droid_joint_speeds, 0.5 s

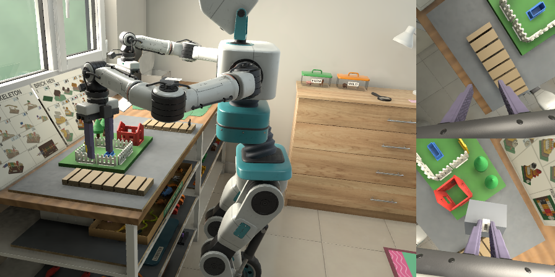R joints 87 41 -75 76 -96 102 -8, 554 -283 196, 1 -1 -100, 66 -75 1, 17. L joints 82 51 -76 92 85 -98 7, 500 299 159, 0 0 -100, -53 -85 0, 62. Torso joints 339. Base. Camera 110 1440 641, 4 -94 -34, -100 -6 5

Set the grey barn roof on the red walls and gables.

[0.00, -0.26, -0.02, 0.26, 0.05, 0.02, -0.54, 1.00, 0.00, 0.00, 0.00, 0.00, 0.00, 0.00, 0.00, 0.51, 0.000, 0.000, 0.000, 0.000]
